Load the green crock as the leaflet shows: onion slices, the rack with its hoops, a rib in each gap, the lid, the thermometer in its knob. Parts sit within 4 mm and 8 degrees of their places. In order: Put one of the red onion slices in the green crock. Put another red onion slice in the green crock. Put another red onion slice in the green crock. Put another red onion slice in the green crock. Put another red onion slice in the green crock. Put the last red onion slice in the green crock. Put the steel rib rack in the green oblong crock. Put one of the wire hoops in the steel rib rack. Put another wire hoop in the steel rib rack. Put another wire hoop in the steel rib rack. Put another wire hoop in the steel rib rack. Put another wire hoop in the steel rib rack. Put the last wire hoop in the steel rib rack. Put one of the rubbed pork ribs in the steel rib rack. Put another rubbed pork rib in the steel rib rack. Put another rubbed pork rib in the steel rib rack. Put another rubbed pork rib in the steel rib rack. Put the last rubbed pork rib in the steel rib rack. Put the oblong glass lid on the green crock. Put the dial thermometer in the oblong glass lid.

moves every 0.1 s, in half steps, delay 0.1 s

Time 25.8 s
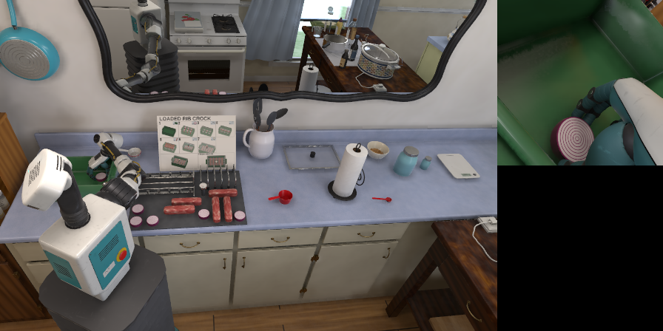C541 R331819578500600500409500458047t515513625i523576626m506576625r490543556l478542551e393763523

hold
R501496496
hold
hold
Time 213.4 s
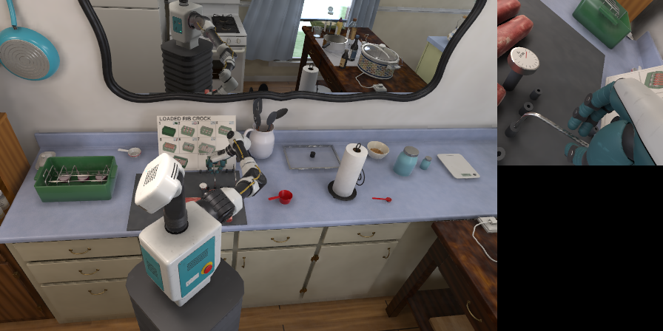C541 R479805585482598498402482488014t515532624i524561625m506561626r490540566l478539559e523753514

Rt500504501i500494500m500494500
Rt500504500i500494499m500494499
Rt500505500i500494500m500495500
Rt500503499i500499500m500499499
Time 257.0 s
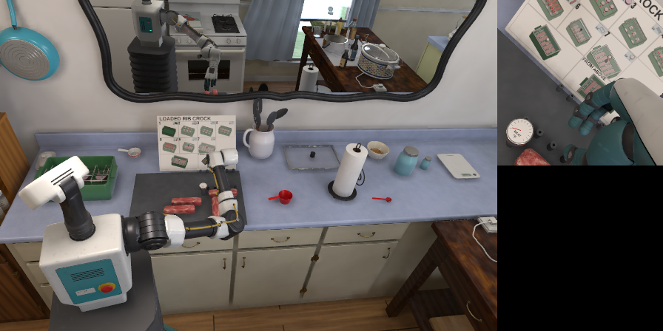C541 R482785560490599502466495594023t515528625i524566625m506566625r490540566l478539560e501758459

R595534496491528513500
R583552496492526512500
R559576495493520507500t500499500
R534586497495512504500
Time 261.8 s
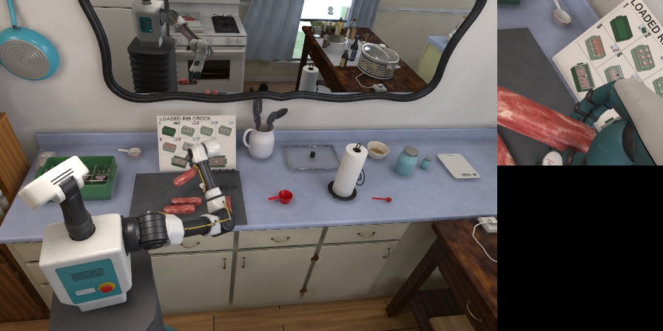C541 R459774553499600500441499581028t515525624i525569626m506568625r490543556l478541551e491764466

hold
hold
hold
hold
B503504507
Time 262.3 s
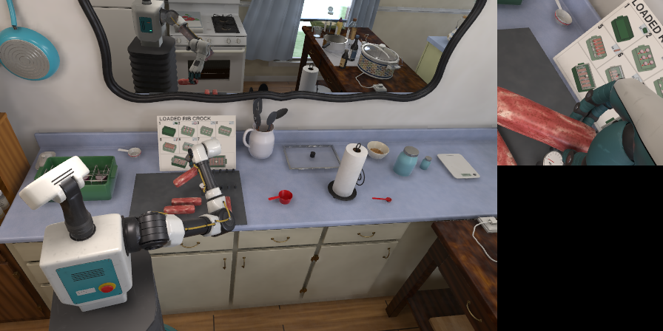C541 R460774553499600500441499581028t515525624i525569626m506568625r490543556l478541551e491764466

B507510520
B512518535
B516525549
B520531560
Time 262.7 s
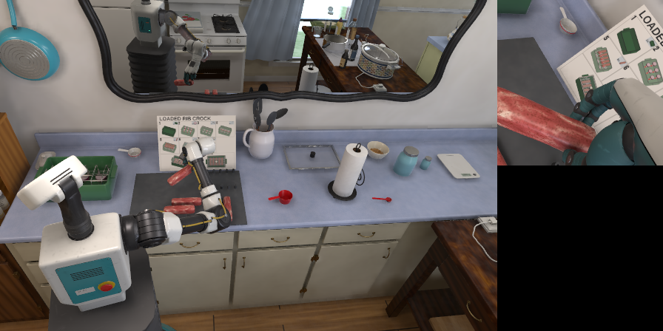C541 R448774557498600500437499577028t515525624i525569626m506568625r490543556l478541551e483764473

B522535569
B524538574
B524539576
Ri496478493l500501500 B523539574
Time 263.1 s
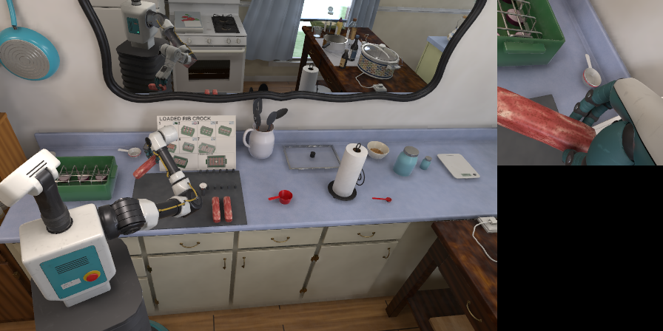C541 R400774568499600499423500564028t515525624i525569626m506568625r490543556l478541551e452764492

B522536570
B520531562
B516525550
B512519537
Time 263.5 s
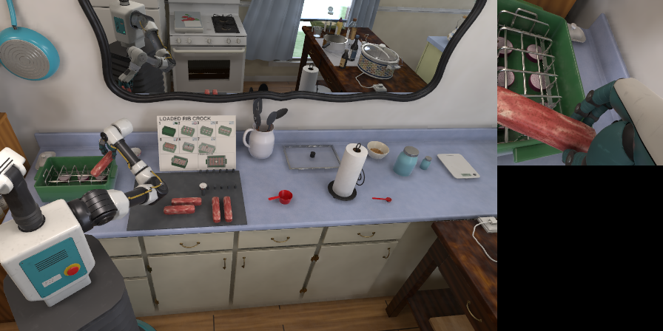C541 R349774569499600499412500547028t515525624i523569626m506568625r490543556l478542551e417764505

B508512523
hold
hold
hold
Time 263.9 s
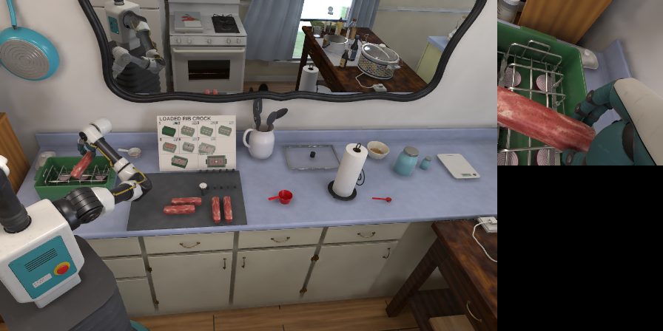C541 R331774567499600499408500540028t515525624i523569626m506568625r490543556l478542551e403763508

hold
hold
hold
hold
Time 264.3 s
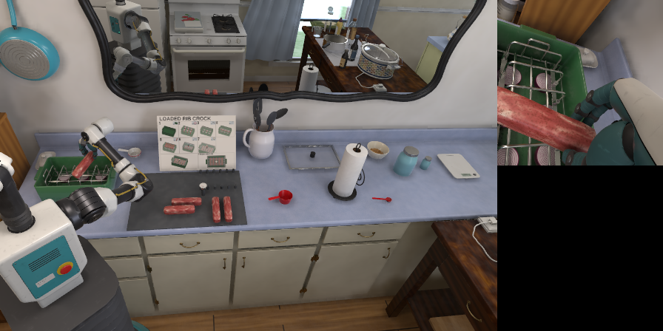C541 R332774567499600499408499540028t515525624i523569626m506568625r490543556l478542551e402764508

hold
hold
hold
hold
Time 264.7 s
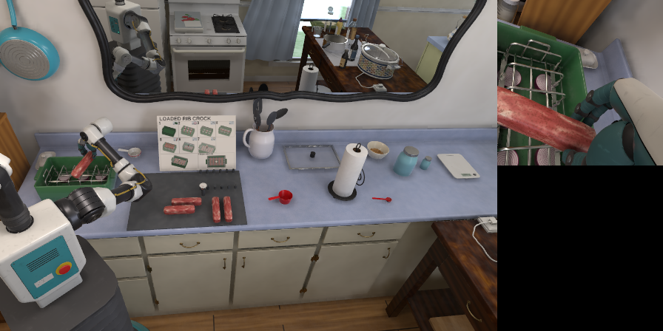C541 R332774567499600499408499540028t515525624i523569626m506568625r490543556l478542551e402764508

R476496500503494499500
R448496501506486499500
R416496502508476498500
R399496506511472498500
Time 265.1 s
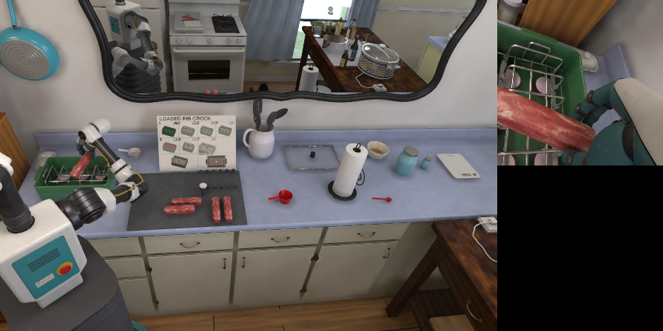C541 R328774568499600501407499536028t515525624i523568626m506568625r490543556l478542551e395767508

R389496506513468499500
R389494506514468497500
R392494505516466499500
R395496505516468499500
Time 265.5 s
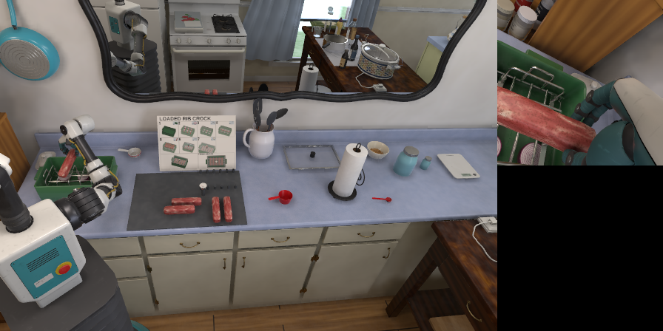C541 R307774570499600508401498517028t515525624i523568626m506568625r490543556l478542551e367768507

R402510505513470499500
R410526503511474498500
R444554503507482500500
R476576500504492501500
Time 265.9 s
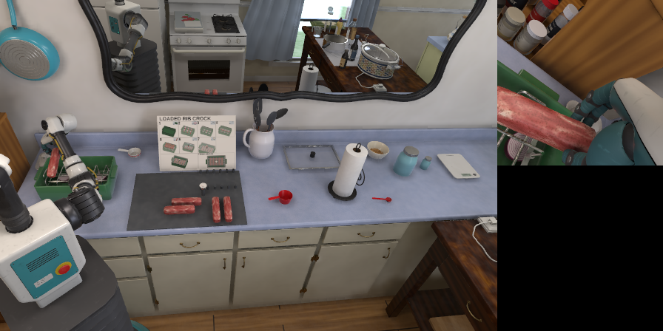C541 R287777572498599516400499495028t515525624i523568626m506568625r490543556l478542551e347760504

R501580498
R502568497
R502548497
R501530496500500500500
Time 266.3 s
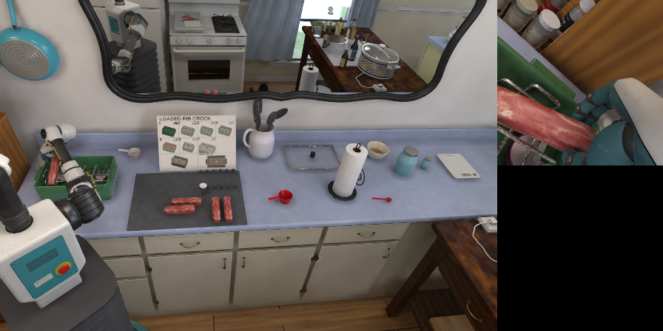C541 R284792572498598518400499492028t515525624i523568626m506568625r490543556l478542551e347764502

R501514496
hold
hold
hold
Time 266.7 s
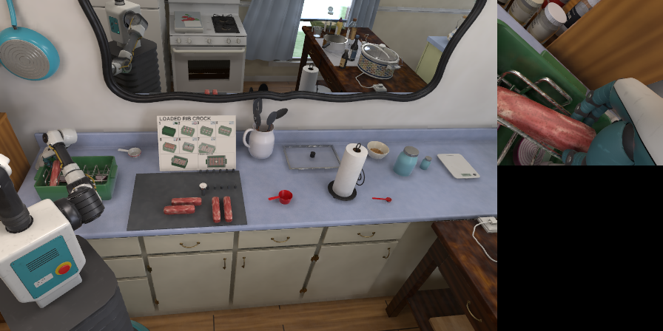C541 R284797572498598518400499492028t515525624i523568626m506568625r490543556l478542551e347765501

hold
hold
Rt502521494i499488497m500490497
Rt500502500i500499500m500499500
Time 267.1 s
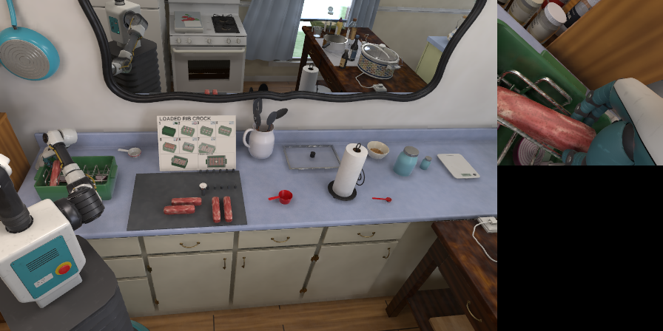C541 R284797572498598518400499492028t515525624i523568626m506568625r490543556l478542551e347765501

Rt500498500i500502500m500502500
Rt500497500i499504500m500504500
Rt500493499i499507499m500508499r500499502l500499501
Rt500494499i500506499r500497503l500498504
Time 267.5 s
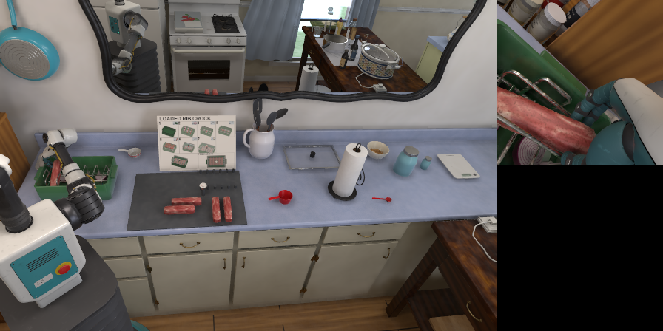C541 R284797572498598518400499492034t515522625i524571626m506571625r490543556l478542551e347765501

Rt500498500i501502500m500502500r500498506l501498506
Rr500500504l500499504
R499490497r500500503l500500502
R499474497t500501500r500500502l500500502
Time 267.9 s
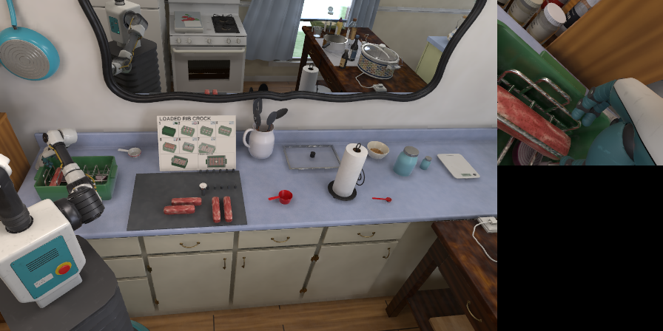C541 R284796572498598518400499492043t515517624i524576626m506576625r490541561l478540556e347765501

R501452496r500500502
R503434495r500500502
R517436497498508499500r500500502l501500501
R541452497496524499500
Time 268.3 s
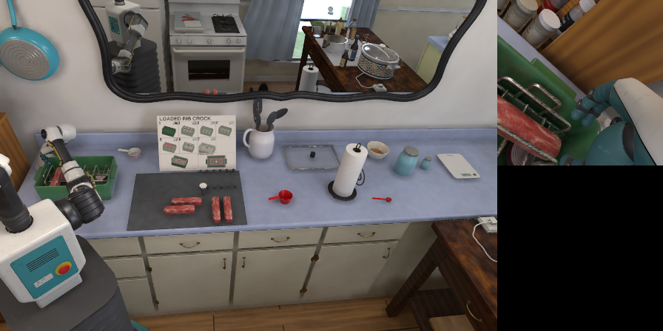C541 R284787572498598518400499492042t515518624i524575626m506575625r490541564l478540558e347763503

R563474497493536500500r500500502
R573490497493540500500l500499501
R573494497493540500500
R573498497491542499500
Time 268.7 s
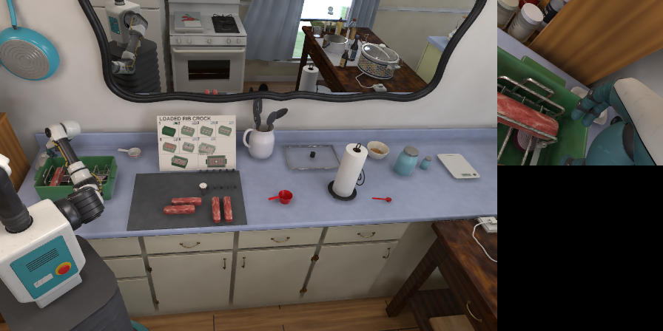C541 R295783572501599515401499512042t515518624i524575626m506575625r490541566l479540559e354768503

R573496497491542499500
R571496496493542500500
R573496497493542500500
R573498497492540502500
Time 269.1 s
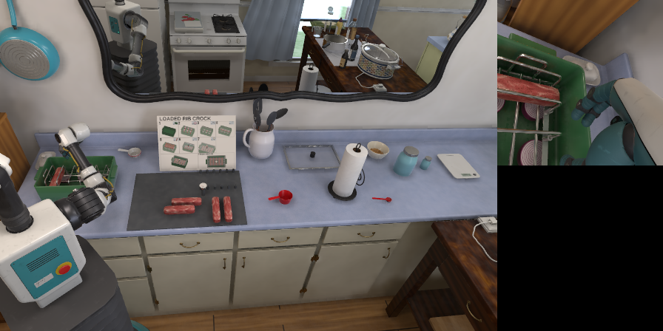C541 R309783572504600508408501540042t515518624i524575626m506575625r490541566l478539559e367774502

R572496498490540500500
R572496498491540499500
R572496498491540499500
R573496497493542500500
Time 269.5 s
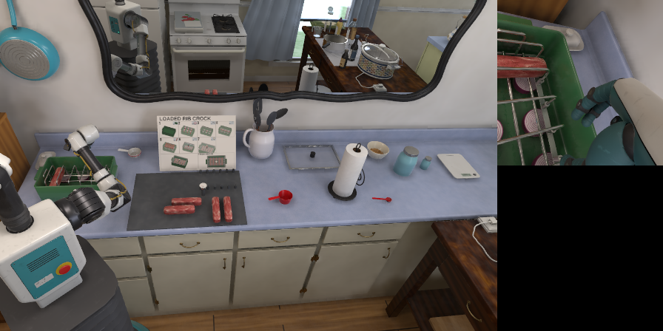C541 R324783572505600501423503564042t515518624i524575626m506575625r490541566l478539559e381775502

R574496495493542500500
R573496497493542500500
R567496498491538499500
R556496497493530500500
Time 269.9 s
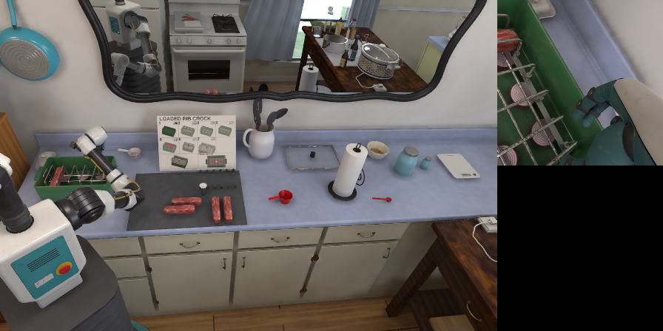C541 R338783571504600495444507583042t515518624i524575626m506575625r490541566l478539559e397773503

R537496496496520499500
R517496497
hold
hold
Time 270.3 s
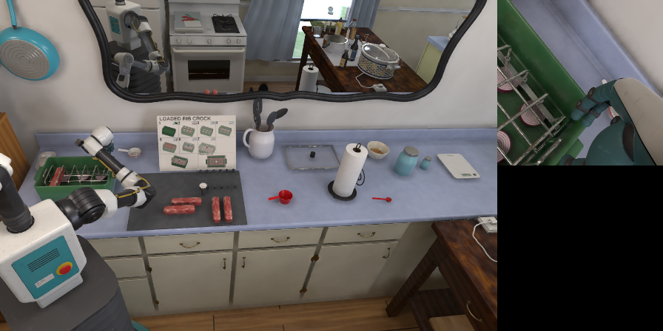C541 R346783571503600491457510590042t515518624i524575626m506575625r490541566l478539559e407768503

hold
hold
B500500498
B500502490
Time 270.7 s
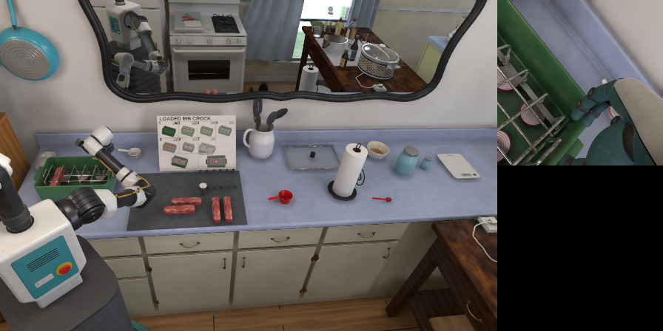C541 R346783571504599491457510590042t515518624i524575626m506575625r490541566l478539559e407768503

B500504478
B499506465
B499508453
B499510443
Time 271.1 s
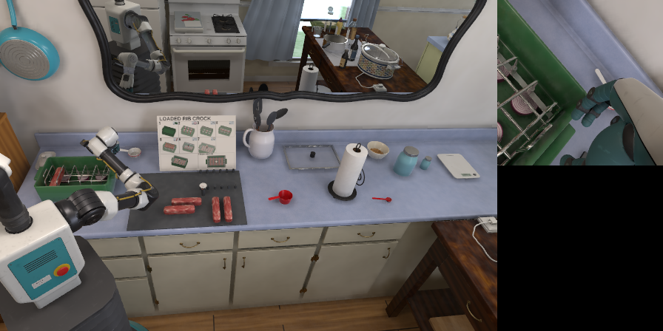C541 R355783570503599490462510592042t515518624i524575626m506575625r490541566l478539559e411768499

B499511434
B499512428
B499513423
B499514420
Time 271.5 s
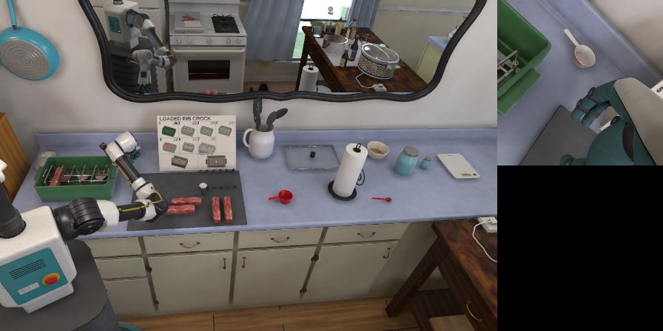C541 R382783563501600490480510597042t515518624i524575626m506575625r490541566l478539559e424768483

B499513421
B499513422
B498512427
B498511434
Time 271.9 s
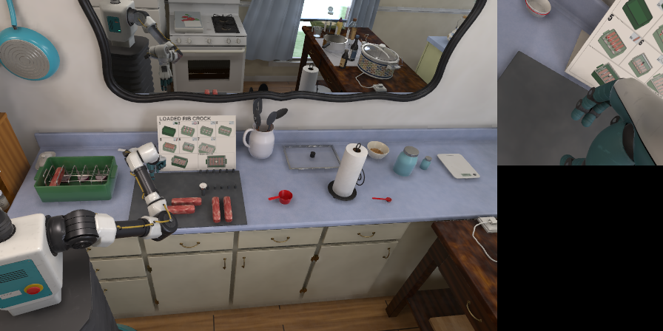C541 R414783548499600490503510599042t515518624i524575626m506575625r490541566l478539559e436768460

B499510442
B500509452
B500506463
B499504475
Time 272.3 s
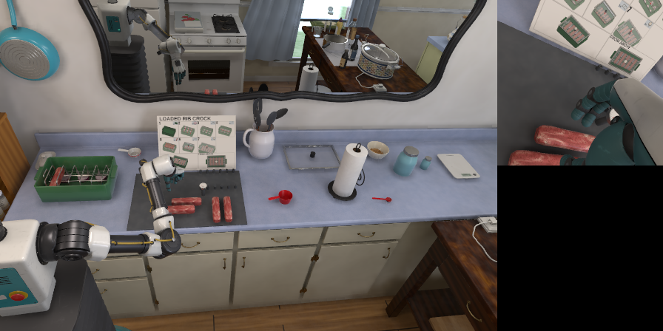C541 R435783531497600491520510597042t515518624i524575626m506575625r490541566l478539559e442768441

B499502489
hold
hold
hold
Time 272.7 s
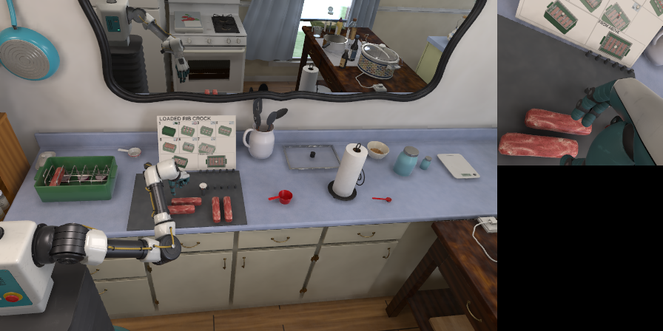C541 R440783527497600491525510596042t515518624i524575626m506575625r490541566l478539559e443768436

hold
hold
hold
hold
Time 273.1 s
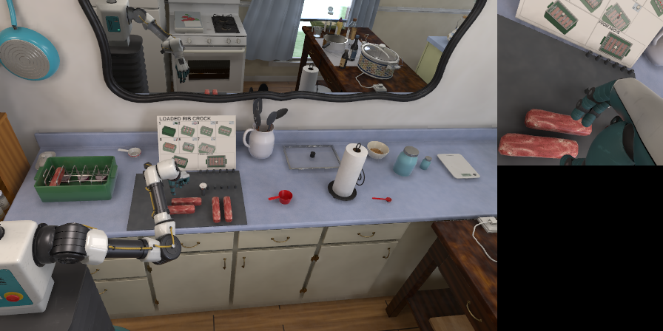C541 R440783527497599491524510596042t515518624i524575626m506575625r490541566l478539559e442768436

R514498497502510501500
R532498496502520504500
R553500490501530506500
R563500490503534507500
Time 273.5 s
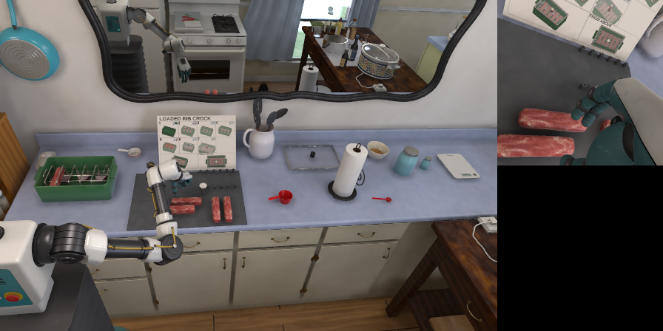C541 R444783527494599492532510594042t515518624i524575626m506575625r490541566l478539559e445767435

R568502489503538507500
R568502489503540507500
R568500489503540507500
R568500489503540507500
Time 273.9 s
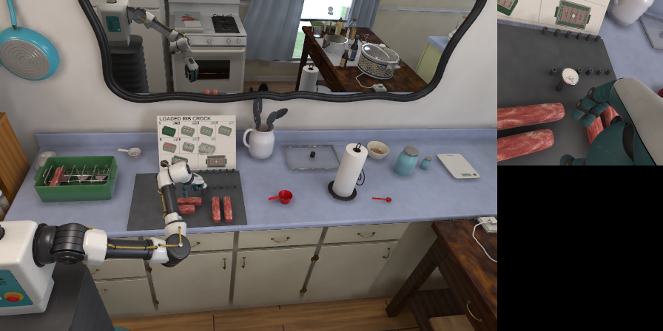C541 R457784525488599495555511583042t515518624i524575626m506575625r490541566l478539559e452758429

R568502489503540507500
R568502489503540507500
R568502489503540507500
R568500489503540507500
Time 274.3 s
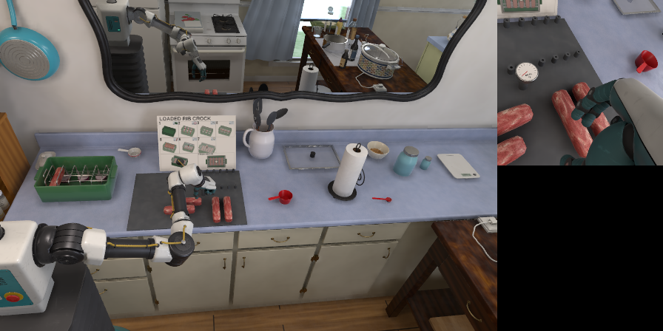C541 R471785523482598501575513565042t515518624i524575626m506575625r490541566l478539559e457751426

R568502489503540507500
R567502488503540507500
R567502488503540507500
R567506488503540507500
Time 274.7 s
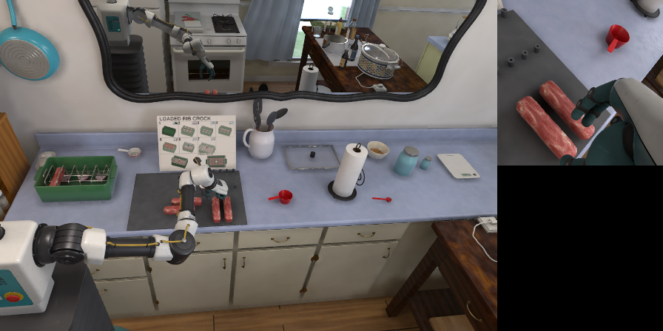C541 R485786521478597509589516542042t515518624i524575626m506575625r490541566l478539559e458749426

R567520488504538505500
R564542488504536505500
R548572490502530504500
R529592493501520503500
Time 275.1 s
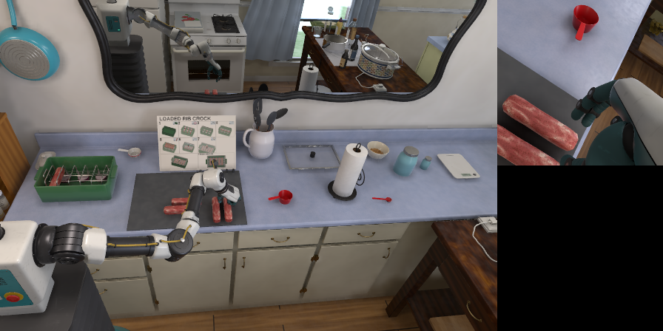C541 R498792520477596517596520519042t515518624i524575626m506575625r490541566l478539559e455753430

R512590496
R501566498
R496534499
R495512497
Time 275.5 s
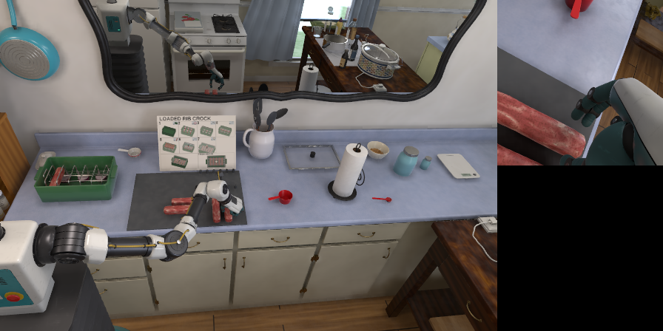C541 R501808519477596518597521513042t515518624i524575626m506575625r490541566l478539559e449760435

hold
hold
R498496499
hold
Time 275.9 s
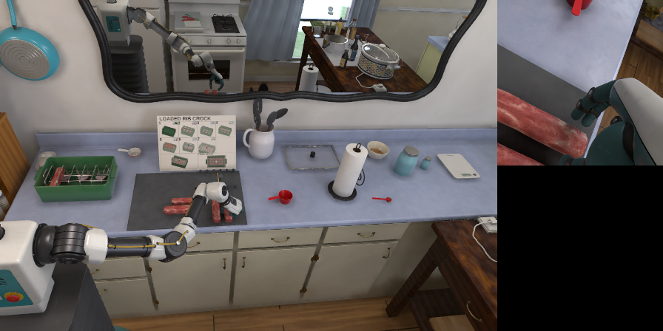C541 R501809519477596518597521513042t515518624i524575626m506575625r490541566l478539559e448761435

hold
R498512499500502500500
R498528499
R498538499
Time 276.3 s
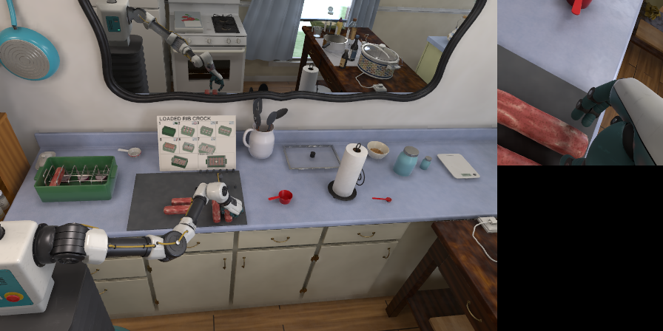C541 R501811519477596518597521512042t515518624i524575626m506575625r490541566l478539559e448762435

R498534499
R497520498
hold
hold
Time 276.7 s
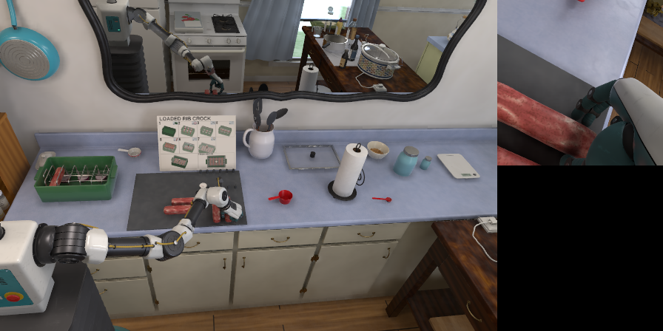C541 R501817520477596518597521512042t515518624i524575626m506575625r490541566l478539559e445764437

hold
hold
Rt500506500i500492499m500494500
Rt500512500i500486499m500488500
Rt500512500i500487500m500488500
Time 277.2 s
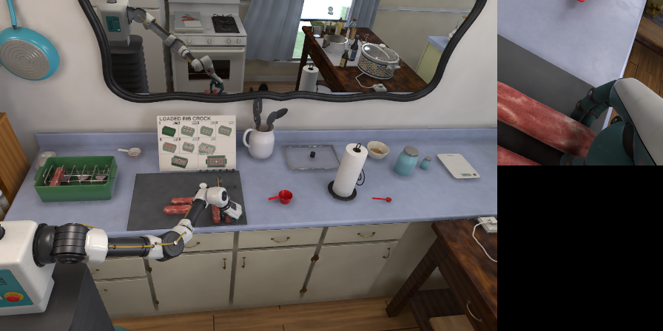C541 R501817520477596518597521512035t515521624i524571625m506572625r490541566l478539559e445765437

Rt500501500i499500500m500498500
Rt502515496i498495498m500496497r500500498l501500499
Rt503529490i498489496m499490495r500500497l501500497
R498494499t504537485i498483494m499485493
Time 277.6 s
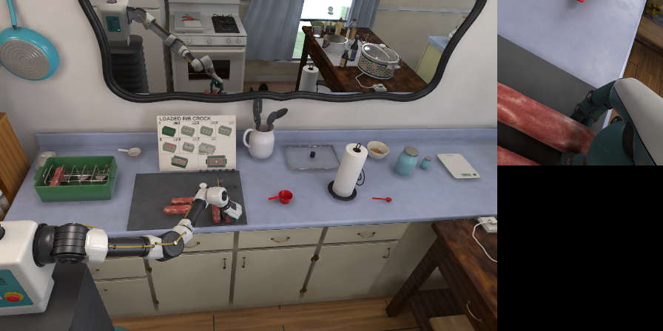C541 R501817520477596518597521512029t515524625i524568626m507569625r490541565l479539559e445765437

R499480497t504534487i498482494m499484493r500500497l501500497
R499462497t504534486i497479493m499481492r500500497
R498442496r500500497l500500498
R497428498r500500497l500500498
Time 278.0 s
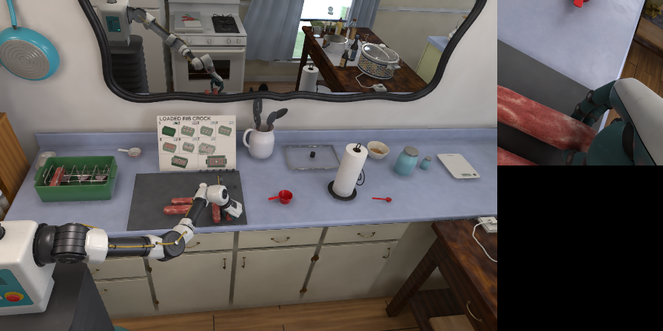C541 R502813520477596518597521512027t515526624i523568626m506568625r490540562l479539555e446763437

R497404498
R494388498r500501497l500501498
R486382503501492498500
R473386508499484497500
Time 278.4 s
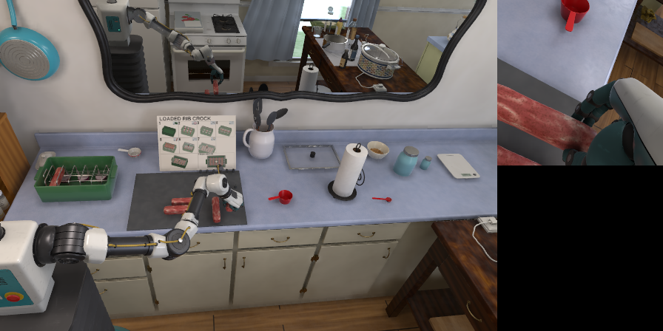C541 R501796520477596518597521512027t515526624i523568626m506568625r490541558l479540553e451757434

R456412518498472496500t503534486r499501498l500501499
R442446523498466496500
R435472528499460494500
R435482528497460493500r500501499l500501499
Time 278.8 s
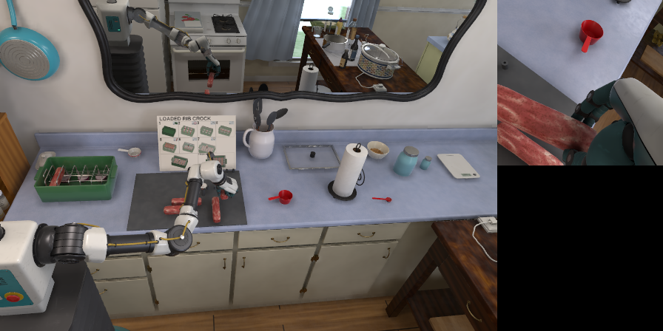C541 R491781524478597512593517534027t515526624i523568626m506568625r490542556l478541551e453752435

R435486528497460493500
R436486529497460493500
R436486529500460493500
R435486528500460493500
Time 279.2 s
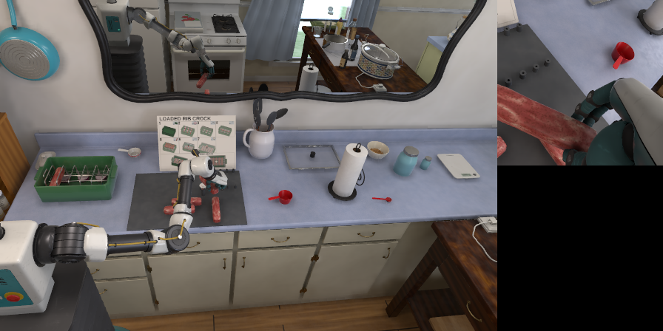C541 R481779529480598504583514555027t515526624i523568626m506568625r490543556l478542551e450755438

R433488527499460494500
R435486528497460493500
R436486529497460493500
R435486528499460494500
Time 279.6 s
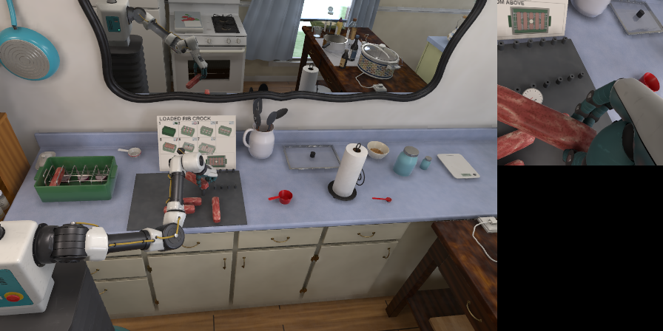C541 R468777534485599498565511575027t515526624i523568626m506568625r490543556l478542551e445760443

R436488526499462494500
R436486526499462494500
R436486526497462493500
R437486524497462493500
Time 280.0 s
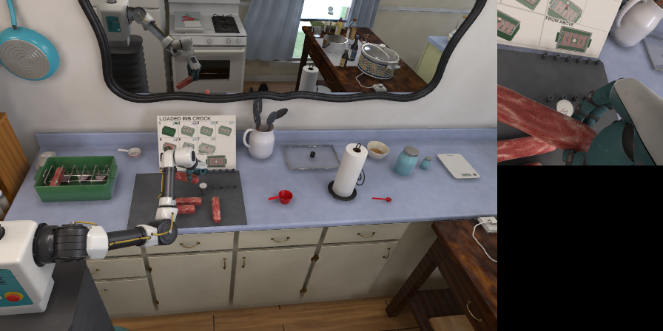C541 R456776540490599493544510589027t515526624i523568626m506568625r490543556l478542551e437763451

R446488521499468494500t502534486
R458490515499476497500
R478492507499486497500
hold
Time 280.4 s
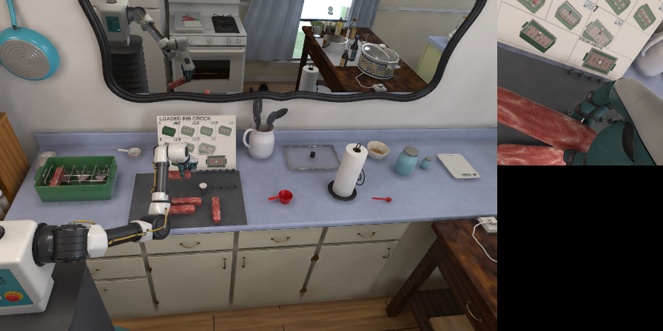C541 R447774544496599490525510596027t514526624i523568626m506568625r490543556l478542551e429764457

hold
hold
hold
B500499503
B500497511
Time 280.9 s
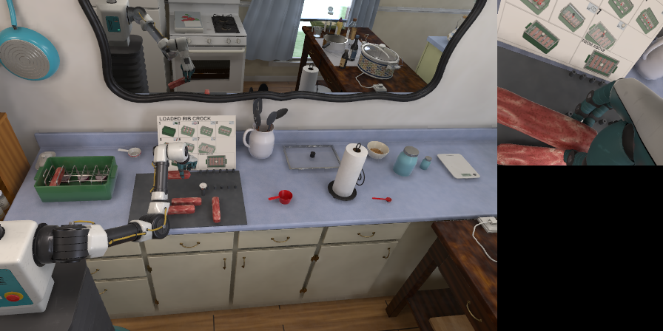C541 R447774544496599490524510597027t514526624i523568626m506568625r490543556l478542551e428764458

R497496498 B500493524
B499489537
B499485548
B500482558
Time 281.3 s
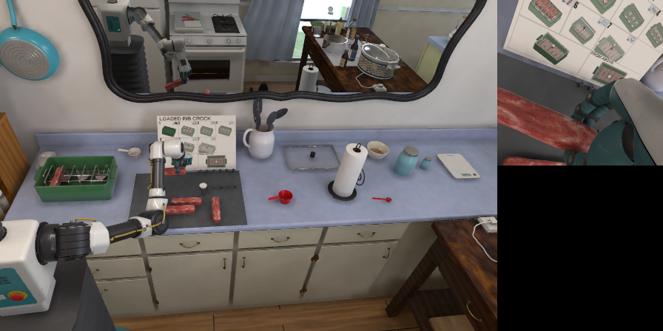C541 R439774551497599490518510598027t514526624i523568626m506568625r490543556l478542551e427764464

B500479567
B500478573
B500476578
B500476579
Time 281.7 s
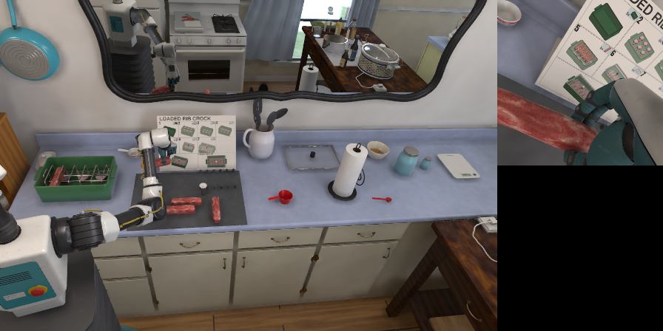C541 R417774568499599490499510599027t514526624i523568626m506568625r490543556l478542551e421764480

B500476579
B500477576
B500478572
B500481564
